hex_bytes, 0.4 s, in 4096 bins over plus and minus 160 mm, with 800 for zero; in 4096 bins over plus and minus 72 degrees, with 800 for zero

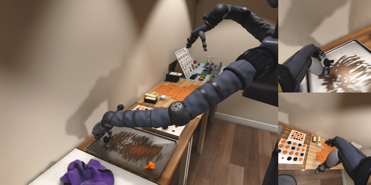R 330 197 1118, 0 100 0, -66 0 75, 96, tips 15 -12 123, 21 106 124, 4 106 125, -13 107 122, -28 104 102. L -175 627 859, 16 95 28, 86 0 -51, 30, tips 15 -16 124, 15 -78 126, 6 -44 74, -10 -40 66, -22 -39 60. Base. Camera 673, 0 40 92, 100 -1 0

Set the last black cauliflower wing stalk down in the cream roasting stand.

8008008008008008000008008008008008008008008008008008008008008008007B87F98B7800800800DFA7FF76580080089A800800800800800800800800800800800800800
